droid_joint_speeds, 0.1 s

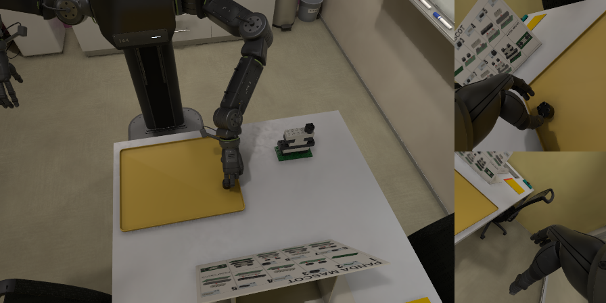R joints 27 107 -7 128 93 -66 38, 409 -352 1057, 0 0 -100, 100 0 0, 81, tips 13 -10 103, 18 89 104, 3 90 105, -11 90 102, -24 88 86. L joints 96 36 -121 77 68 -37 56, 659 216 812, 0 0 -100, -100 5 0, 39, tips 13 -13 104, 19 -65 105, 5 -65 105, -8 -34 55, -18 -33 50. Torso joints 640. Base. Camera 1183 98 1709, -57 12 -81, 20 98 1

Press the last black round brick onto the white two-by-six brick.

[0.00, 0.00, 0.00, 0.00, 0.00, 0.00, 0.00, 0.00, 0.000, 0.000, 0.000, 0.000, 0.000, 0.000, 0.000, 0.000, 0.000, 0.000, 0.000, 0.000, 0.000, 0.000, 0.000, -0.14, -0.05, 0.00, -0.09, -0.12, 0.08, 0.08, 0.51, 0.000, 0.000, 0.000, 0.000, 0.000, 0.000, 0.000, 0.000, 0.000, 0.000, 0.000, 0.000, 0.000, 0.000, 0.000, 0.000, 0.000, 0.000, 0.00]
